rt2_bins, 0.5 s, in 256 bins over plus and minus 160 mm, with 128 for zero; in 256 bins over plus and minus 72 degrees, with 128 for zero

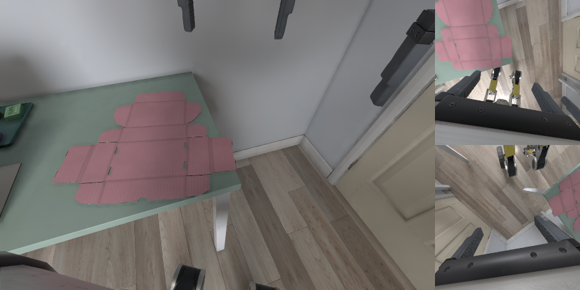R 351 -198 293, 0 0 -100, 0 100 0, 110. L 400 56 340, 0 0 -100, 0 -100 0, 110. Base. Head 12 50. Camera 115 16 433, 63 13 -77, 21 -98 0

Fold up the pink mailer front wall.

0 128 127 128 128 128 128 0 128 128 128 128 128 128 0 141 129 141 128 128
